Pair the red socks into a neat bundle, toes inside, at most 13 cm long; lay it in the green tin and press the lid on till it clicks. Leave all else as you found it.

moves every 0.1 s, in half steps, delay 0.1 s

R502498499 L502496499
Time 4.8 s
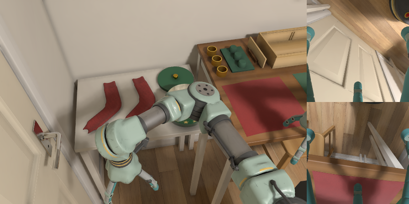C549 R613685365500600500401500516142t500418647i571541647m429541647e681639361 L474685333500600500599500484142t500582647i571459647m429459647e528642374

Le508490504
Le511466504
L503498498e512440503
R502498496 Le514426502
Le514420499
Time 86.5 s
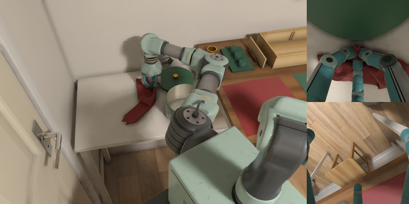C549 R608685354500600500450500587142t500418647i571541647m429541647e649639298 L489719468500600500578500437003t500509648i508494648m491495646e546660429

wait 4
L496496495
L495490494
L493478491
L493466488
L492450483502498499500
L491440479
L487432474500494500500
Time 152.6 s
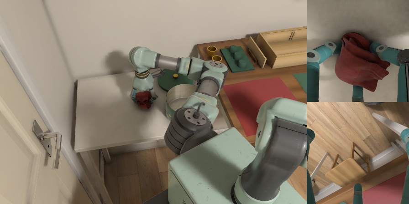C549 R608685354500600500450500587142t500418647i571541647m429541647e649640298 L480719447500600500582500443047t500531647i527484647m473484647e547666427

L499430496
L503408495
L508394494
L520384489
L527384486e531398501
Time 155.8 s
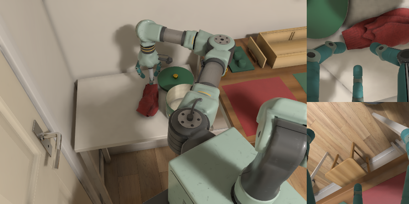C549 R608685354500600500450500587142t500418647i571541647m429541647e649640298 L487701463500600500511500401046t500531647i527485647m473484647e549642431

L501518530500544500500e488504504
L500514523501534502500e494504502
L500508516501524502500e492506503
L501502507
hold
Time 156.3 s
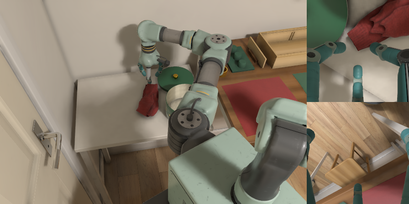C549 R608685354500600500450500587142t500418647i571541647m429541647e649640298 L487704468500600500489500401046t500531647i527485647m473484647e547642431

hold
hold
L499502498t500498499i497502499m503502499
L499510498t500493498i491505497m508505497
L498522497t500498499i497502499m503502499
L496534498t500494499i493504498m507504498
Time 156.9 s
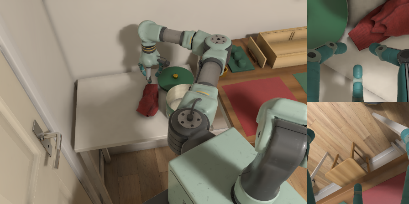C549 R608685354500600500450500587142t500418647i571541647m429541647e649640298 L487705468500600500488500401037t500527645i522487645m477487645e547643431

L496546498t500502501i503498501m497498501
L496554498
L496556498
L496552498t500497501i498501501m502501501
L496540498m503502501
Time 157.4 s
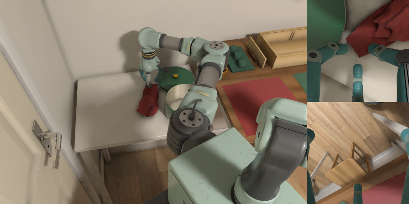C549 R608685354500600500450500587142t500418647i571541647m429541647e649640298 L487713468500600500489500401040t500528646i524486646m476486646e546650431

L496528498t500495500
Lt500495500i496502500m504502500
L499506498t500495500i496502500m505503500
Lt500495500i496502500
Lt500495500i496502500m505503500
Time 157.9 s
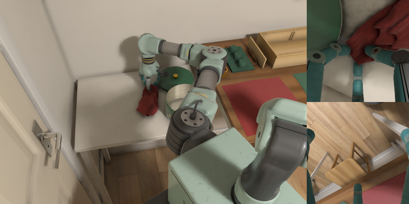C549 R608685354500600500450500587142t500418647i571541647m429541647e649640298 L486719468499600500489500401027t500521647i519489647m481489647e545654431

Lt500495500i496502500m505503500
Lt500495500i496503500m505503500
Lt500496500i496503500m505503500
Lt500496501i495503500m505503500
Lt500496501i495503500m505503500
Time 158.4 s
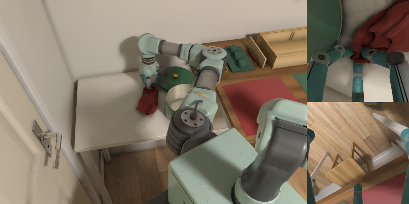C549 R608685354500600500450500587142t500418647i571541647m429541647e649640298 L486719468499600499489499401014t500514646i514492647m487493647e545654431

Lt500501500i495503499m505503499
Li495503499m506503499
Li494503499m506504499
Lm506503499
Li494503499m502501498
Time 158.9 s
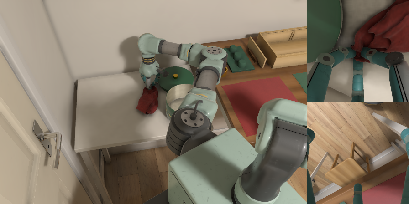C549 R608685354500600500450500587142t500418647i571541647m429541647e649640298 L486719468499600500489500401007t500515646i509495648m491496648e545654431

Lt500497499i494503497m507503496
Lt500492496i487507492m515507491
Lt500486493i481510487m521511486
L500496497t500485493i480511486m523512485
L502488496t500486493
L500472490
L498454478
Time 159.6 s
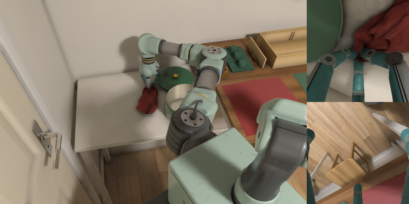C549 R608685354500600500450500587142t500418647i571541647m429541647e649640298 L486719468500600500489500401004t500512646i508497647m492497647e546654431

L495438465
L494428454502502499500
L491424441
L488422430499504498500
L486430419499504498500
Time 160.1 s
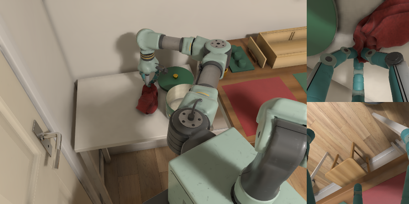C549 R608685354500600500450500587142t500418647i571541647m429541647e649640298 L485707461500600501488501401004t500512646i508497647m492497647e549643431

L486444409
L485462404500506500500e511452494
L485482404e511464494
L486494419498506501500e505476496
L490502436e503490498
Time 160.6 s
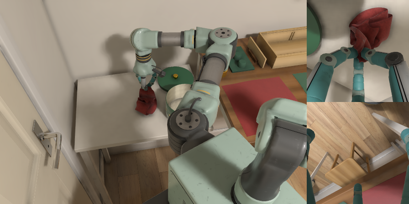C549 R608685354500600500450500587142t500418647i571541647m429541647e649640298 L483699445500600501485501401004t500512646i508497647m492497647e550633430

L495502458e502498499
Le504502499
hold
hold
hold
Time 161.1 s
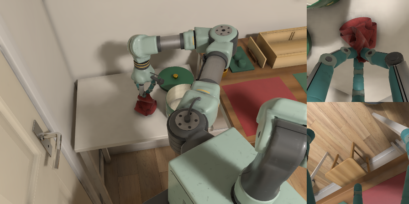C549 R608685354500600500450500587142t500418647i571541647m429541647e649639298 L482700438500600500483500401004t500512646i508497647m492497647e550632430

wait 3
L498498497
L498502494502502499500
L495508491502504499500
L496516485500506500500
L492520481500506500500
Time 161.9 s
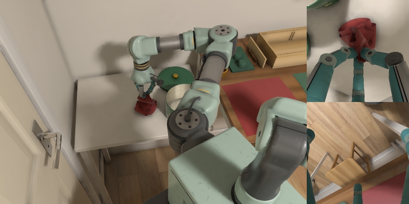C549 R608685354500600500450500587142t500418647i571541647m429541647e649639298 L482701438500600500482500402004t500512646i508497647m492497647e550633430

L492520471t500491496i486506491m515507490
L490518462t500497499i496500496m504501496
L490512449t500510501i511492500m489492499
L489506442t500521501i521487500m480487499
L490502446t500533500i531481500m469482499
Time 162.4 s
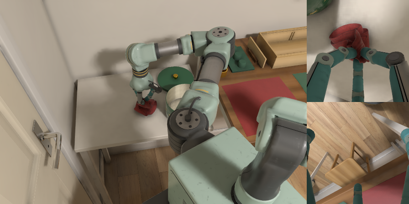C549 R608685354500600500450500587142t500418647i571541647m429541647e649639298 L480705432500600500480500402014t500517646i512493646m488493646e549635431

L492500458t500529500i528484500m472484500
Lt500525499i524486499m475486500
L497498487t500523500i522488500m478487500
Lt500519500i518490500m483490500
hold
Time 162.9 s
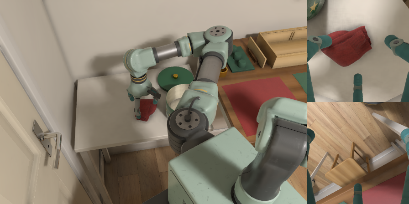C549 R608685354500600500450500587142t500418647i571541647m429541647e649639298 L479705426500600500480500402109t500563647i554469647m446469647e547634431

Li505497500m495497500
Lt500501500
hold
L500496500500498500500
L502492506500494500500
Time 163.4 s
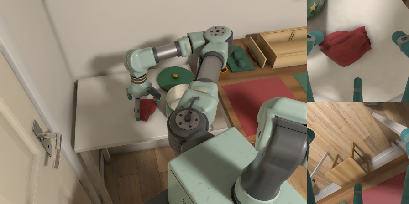C549 R608685354500600500450500587142t500418647i571541647m429541647e649639298 L479705426500600500480500402120t500568647i559466647m441466647e547634431

L504486517500484500500
L507480531500472500500
L510474541500462500500
L511470550500456500500
L511472542500460500500
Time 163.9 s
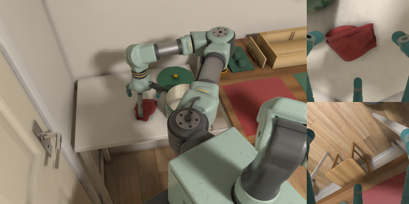C549 R608685354500600500450500587142t500418647i571541647m429541647e649639298 L481702432500600499498499400120t500568647i559466647m441466647e549635431

L507478535501468502500
L505484522503480500500
hold
hold
hold
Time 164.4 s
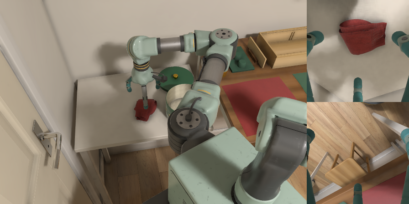C549 R608685354500600500450500587142t500418647i571541647m429541647e649639298 L482699437500600500512500401120t500568647i559466647m441466647e551636430

L500498497500500500500
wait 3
Lt500498500m501500500
L498498497500496500500t500496500i497501500m503502500
L498498497500490500500t500493501i493504501m508505501
L498502497500480500500t500499500i499501500m502501500
L499504496500472500500t500502500m499499500
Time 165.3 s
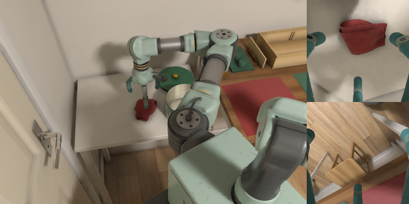C549 R608685354500600500450500587142t500418647i571541647m429541647e649639298 L482700436500600500516500401110t500563647i555468647m446469647e551637430

L499508496500464500500i502499499
L501510494500458500500
L501510494500452500500
L501510494502450499500
L499510496502450499500
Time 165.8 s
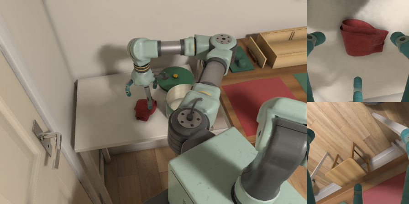C549 R608685354500600500450500587142t500418647i571541647m429541647e649639298 L482702436500600500542500409115t500566647i557467646m443467647e551642430

L499512496502450499500
L499512496500452500500
L501512494500452500500
L501512494500454500500
L501514494500454500500
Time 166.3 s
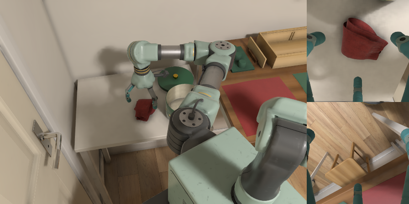C549 R608685354500600500450500587142t500418647i571541647m429541647e649639298 L482705436500600500569500427115t500566647i557467646m443467647e551649429

L499520496500460500500e503534495
L499528496500468500500
L499540496500478500500
L499548496500486500500
L498552497
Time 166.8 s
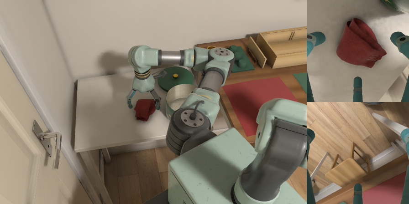C549 R608685354500600500450500587142t500418647i571541647m429541647e649640298 L482711435500600500582500443115t500566647i557467646m443467647e551656428

L499552498t500494500i496502500m503502500
L499542498t500486500i489506500m510506500
L500530497i489506500
Li489506500m510506500
Li489506500m510506500
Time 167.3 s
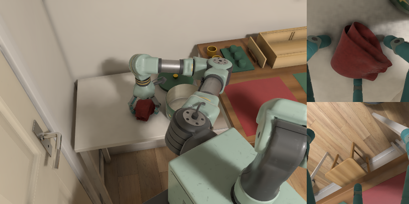C549 R608685354500600500450500587142t500418647i571541647m429541647e649640298 L482719435500600499583500444091t500553647i546473646m453473647e551664427

Lt500498500i489506500m510506500
Lt500496500i490506500m510506500
Lt500493500i490506500m510506500
Lt500489500i490506500m511506500
Lt500488500i490506500m511506500
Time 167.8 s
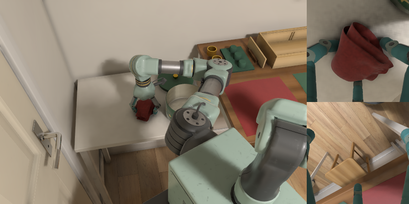C549 R608685354500600500450500587142t500418647i571541647m429541647e649640298 L482719435500600500583500444063t500545647i531482646m467481647e551664426

Lt500488500i491505500m510506500
Lt500487500i496502500m505503500
Lt500496499m502501499
Lt500495498i493504498m507504497
Lt500493498i488507496m512507496
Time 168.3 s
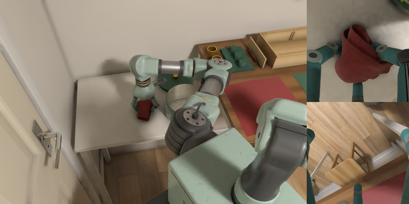C549 R608685354500600500450500587142t500418647i571541647m429541647e649640298 L482719435500600500583500444043t500532647i524486647m476486647e551664426

Lt500491497i487508495m513508495
Lm509505497
Lt500495499i493504498m507504498
Lt500497500i496502499m505502499
Lm504502499
Lt500499500i498500500m502501500
Lt500500501i499499501m501500501
Lt500501501i500499501m500499501
Li500499501
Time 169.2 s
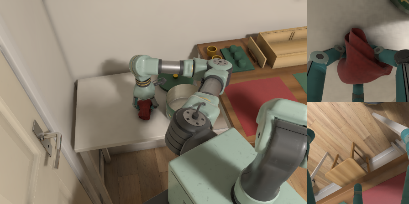C549 R608685354500600500450500587142t500418647i571541647m429541647e649640298 L482719435500600500583500444024t500525646i515492645m485491646e551664426

hold
Lt500501501i508495501m492495501
Li509494501m491494501
Lt500501501i509494501m491494501
Li503498500m497498500
Li500501500m500501500
Li498501500
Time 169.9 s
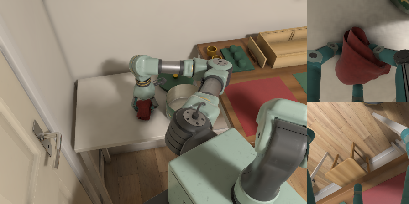C549 R608685354500600500450500587142t500418647i571541647m429541647e649640298 L482719435500600500583500444038t500526647i524486646m476486647e551664426

Lm502501500
Lt500499500i499500500m501500500
L500494497t500495498i496503498m505502498
L500490497t500492497i491505497m509505497
L499484498t500491497i491506496m509506496
L499478498t500495499i494504498m506504498
L499472498i498501500m502501500
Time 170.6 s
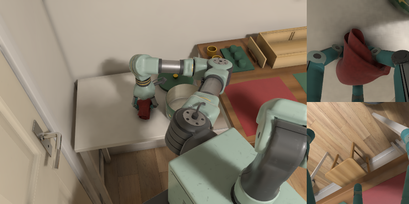C549 R608685354500600500450500587142t500418647i571541647m429541647e649640298 L482718435500600500583500444020t500519644i516491644m484491644e551663427

L499468498t500500501i500500501m500500501
L500468497i501499501m499500501
L499470496m499500501
L499476496
L499482498i501500501
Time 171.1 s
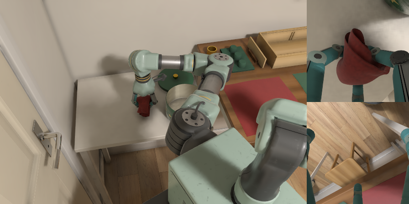C549 R608685354500600500450500587142t500418647i571541647m429541647e649640298 L482713435500600500583500444023t500519646i517490645m482490646e551658428

Lt500500501
Li501500501
hold
Li499500500
Lt500499499
hold
L499494496
L499488496t500499500
L499476496
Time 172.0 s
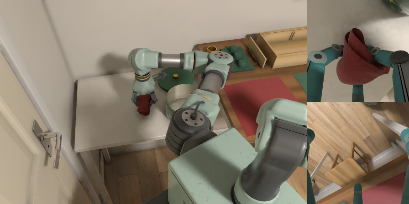C549 R608685354500600500450500587142t500418647i571541647m429541647e649640298 L482712435500600500583500444024t500520646i518489646m482490646e551657428

L500454497
L502434499
L508416497502504499500
L515406496502510499500
L528402493500516500500
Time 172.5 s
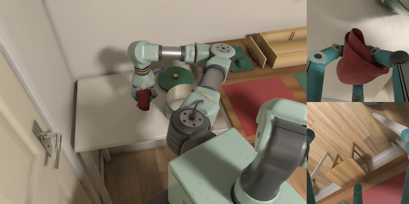C549 R608685354500600500450500587142t500418647i571541647m429541647e649640298 L483700435500600500582500443024t500519647i518489646m482490646e551647429

L544406491500522500500
L564422490500528500500
L581442489500532500500
L598466488500536500500e598466440
L611484488500538500500e606482428
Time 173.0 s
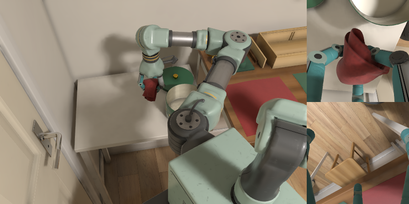C549 R608685354500600500450500587142t500418647i571541647m429541647e649640298 L495687434500600500571500429024t500519647i518489646m482490646e563634424

L620494486500540500500
L622500487500538500500
L620502486500538500500
L608502488500534500500
L587502490499528498500
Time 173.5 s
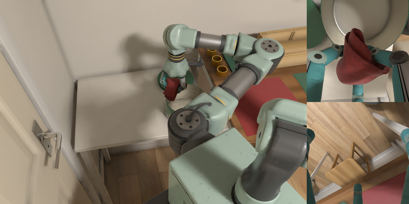C549 R608685354500600500450500587142t500418647i571541647m429541647e649640298 L517687432499600500551501414024t500519647i518489646m482490646e582634408

L559500491499520498500
L533500494
L515498496
hold
hold
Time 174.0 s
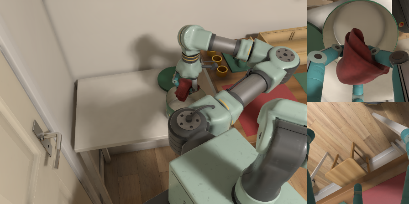C549 R608685354500600500450500587142t500418647i571541647m429541647e649640299 L525687431500600500543500410024t500519647i518489646m482490646e588634402

L500498497
L500504497
L500514497
L498532497
L498548497
L498566497e500568497
L498578497e504578492
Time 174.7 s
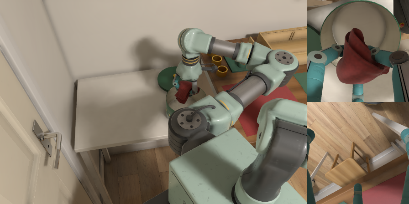C549 R608685354500600500450500587142t500418647i571541647m429541647e649640298 L525692431500600500543500410024t500519647i518489646m482490646e588641402

L499582496
L499582496
L499578496
L498570497
L498560497
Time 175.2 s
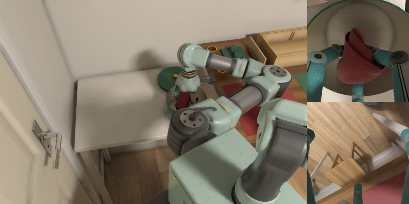C549 R608685354500600500450500587142t500418647i571541647m429541647e649640298 L525708431500600499543500410024t500519647i518489646m482490646e587656400

L500550497i501500500m500499500
L500536497t500509501i507496501m493495501
L500524497t500525502i521489502m479488502
Lt500534500i528484500m472484500
L499504498t500527498i524486499m476487499
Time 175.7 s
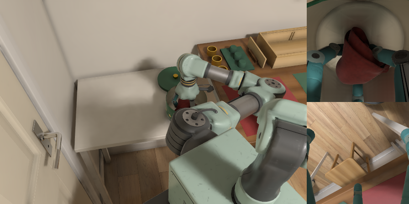C549 R608685354500600500450500587142t500418647i571541647m429541647e649640298 L525717431500600500543500410053t500535648i529483648m471483648e586664398

Lt500515498
hold
Li502499500
Lm499499500
hold
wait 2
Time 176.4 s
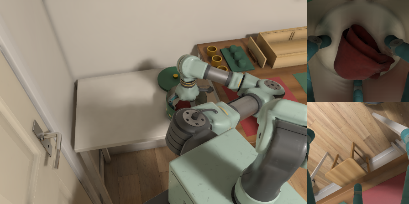C549 R608685354500600500450500587142t500418647i571541647m429541647e649640299 L525718431500600500543500410096t500556646i548472647m452472646e586665398

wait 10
L500486497
L500474497
L499446498
L498422497
L498398497
L499386496
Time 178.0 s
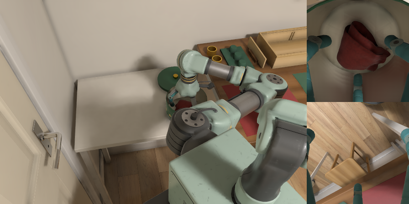C549 R608685354500600500450500587142t500418647i571541647m429541647e649640299 L525708431500600500543500410096t500556646i548472647m452472646e587655400

L499384496e509384508
L499390496
L498410497
L498434497
L499460498
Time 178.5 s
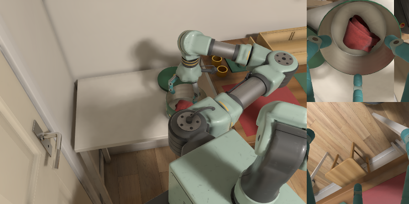C549 R608685354500600500450500587142t500418647i571541647m429541647e649640299 L525690431500600500543500410096t500556646i548472647m452472646e588638402

L499480498
hold
hold
hold
L497498510t500491500i493504500m508504500
L494498525t500488500i490506500m511506500
